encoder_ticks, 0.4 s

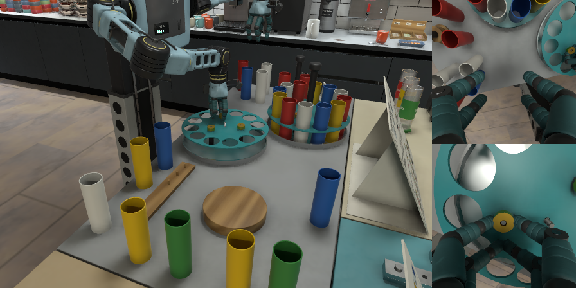R joints 73 19 -100 109 -111 81 -45, 341 1 86, 0 1 -100, 73 -68 0, 20, tips 18 -18 130, 19 17 131, -19 4 127, -19 -7 127. L joints 120 77 -100 130 -72 101 -38, 348 272 331, 0 0 -100, -5 -100 0, 50, tips 19 33 131, 19 -33 131, -19 -33 131, -19 33 131. Torso joints 758. Base. Camera 969 -907 593, -50 71 -50, 82 58 0
2877,2269,915,3287,788,2969,1541,20,18,-18,130,19,17,131,-19,4,127,-19,-7,127,3415,2921,914,3527,1228,3194,1612,50,19,33,131,19,-33,131,-19,-33,131,-19,33,131,758,0,0,2048

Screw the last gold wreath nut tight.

2802,2236,981,3264,740,3032,2189,4,19,-1,123,19,-10,118,-19,-10,118,-19,7,119,3415,2921,914,3527,1228,3194,1611,50,19,33,131,19,-33,131,-19,-33,131,-19,33,131,758,0,0,2048
